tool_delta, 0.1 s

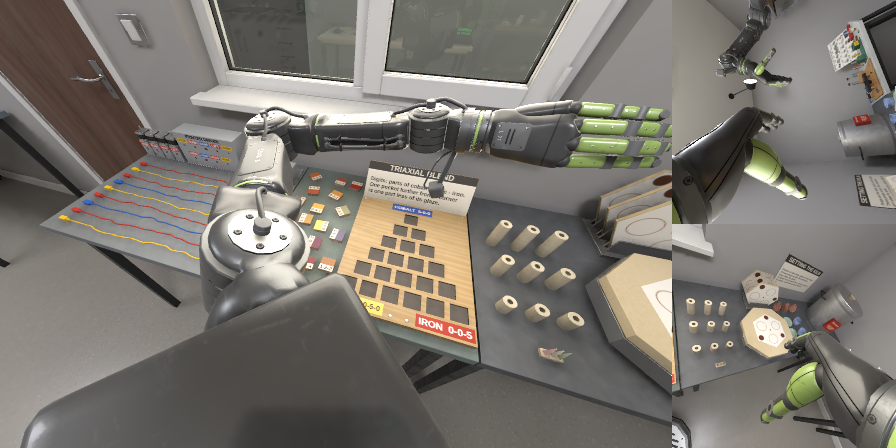R 445 117 -12, 0 100 0, 89 0 46, 96, tips 15 -12 123, 21 106 124, 4 106 125, -13 107 122, -28 104 102. L 359 174 292, 99 6 8, -10 37 92, 96, tips 15 12 123, 21 -106 124, 4 -106 125, -13 -107 122, -28 -104 102. Base. Head 63 49. Camera 596, 0 75 66, 100 0 0

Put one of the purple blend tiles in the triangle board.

R500500500500500500500t500500500 L558506465516500543500m500500500 B500500500 E499500
